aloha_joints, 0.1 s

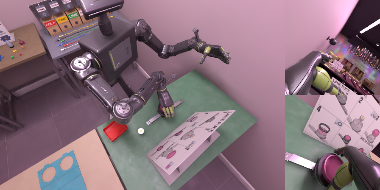R joints 80 11 -98 106 46 -102 121, 442 2 65, 0 1 -100, 90 -43 0, 96, tips 15 -21 119, 21 113 121, 4 115 121, -13 115 117, -28 112 96. L joints 21 30 7 112 78 -36 41, 546 224 350, 40 -92 0, -85 -37 -38, 96, tips 15 12 123, 21 -106 124, 4 -106 125, -13 -107 122, -28 -104 102. Torso joints 461. Base. Camera 627 -401 870, -38 39 -83, 78 63 -6
[0.369, 0.526, 0.118, 1.949, 1.363, -0.635, 0.712, 1.00, 0.015, 0.012, 0.123, 0.021, -0.106, 0.124, 0.004, -0.106, 0.125, -0.013, -0.107, 0.122, -0.028, -0.104, 0.102, 1.397, 0.191, -1.717, 1.846, 0.800, -1.785, 2.105, 1.00, 0.015, -0.021, 0.119, 0.021, 0.113, 0.121, 0.004, 0.115, 0.121, -0.013, 0.115, 0.117, -0.028, 0.112, 0.096, 0.461, 0.000, 0.000, 0.000]

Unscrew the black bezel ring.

[0.368, 0.527, 0.118, 1.950, 1.362, -0.634, 0.713, 1.00, 0.015, 0.012, 0.123, 0.021, -0.106, 0.124, 0.004, -0.106, 0.125, -0.013, -0.107, 0.122, -0.028, -0.104, 0.102, 1.452, 0.061, -1.762, 1.659, 1.029, -1.907, 2.461, 1.00, 0.015, -0.020, 0.119, 0.021, 0.117, 0.118, 0.004, 0.115, 0.120, -0.013, 0.114, 0.117, -0.028, 0.113, 0.096, 0.461, 0.000, 0.000, 0.000]
